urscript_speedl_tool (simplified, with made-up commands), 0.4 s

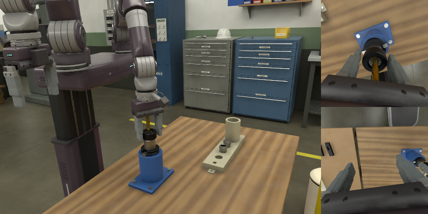R -316 164 608, 0 100 1, 39 -1 92, 94. L -54 359 774, 0 100 0, -89 0 -46, 59. Base. Camera 538, -2 32 95, 100 5 0

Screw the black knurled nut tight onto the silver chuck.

right: speedl(in_tool([0.000, 0.000, 0.000, 0.00, 0.00, 0.00]), a=5)
right: rq_move(0)
left: speedl(in_tool([-0.001, 0.001, 0.000, 0.00, 0.00, -1.24]), a=5)
left: rq_move(94)
set_base([0.000, 0.000, 0.000])
